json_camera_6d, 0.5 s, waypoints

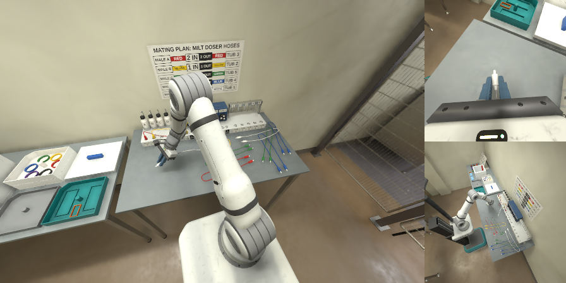R -293 119 798, -54 76 36, -64 -65 42, 14. Base. Head -17 47. Camera 747, 0 -68 -73
{"arm": {"position": [-0.293, 0.119, 0.798], "rotation": [-0.553, 0.007, -0.833, -0.637, -0.649, 0.417], "gripper": 0.014}, "base": [0.000, 0.000, 0.000], "head": [-0.299, 0.821]}

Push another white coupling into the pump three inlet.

{"arm": {"position": [-0.221, 0.042, 0.801], "rotation": [-0.412, 0.643, -0.646, -0.864, -0.501, 0.053], "gripper": 0.000}, "base": [0.000, 0.000, 0.000], "head": [-0.298, 0.818]}
